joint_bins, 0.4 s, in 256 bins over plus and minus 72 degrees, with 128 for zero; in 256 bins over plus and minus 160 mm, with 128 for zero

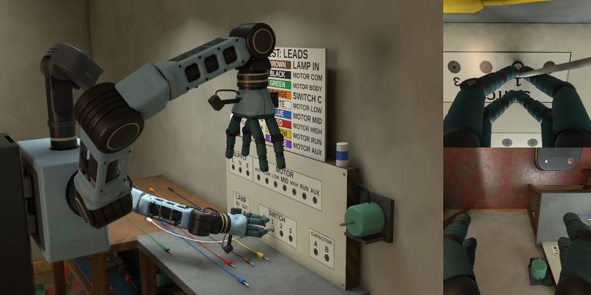R joints 18 136 4 93 -42 108 95, 316 -420 444, 0 0 -100, 0 100 0, 112, tips 19 -66 131, 19 66 131, -19 66 131, -19 -66 131. L joints 49 29 -76 88 -25 -56 2, 659 106 84, 98 0 -22, 1 100 0, 1, tips 18 10 130, 19 -7 130, -19 -6 130, -19 4 130. Torso joints 685. Base. Camera -242 -1355 691, 45 87 -20, 88 -47 -3

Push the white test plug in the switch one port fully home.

130 128 127 129 128 128 128 255 128 128 128 128 128 128 128 128 128 128 128 128 126 130 128 134 127 125 127 55 128 154 139 128 91 147 128 93 146 128 164 147 128 128 128 128
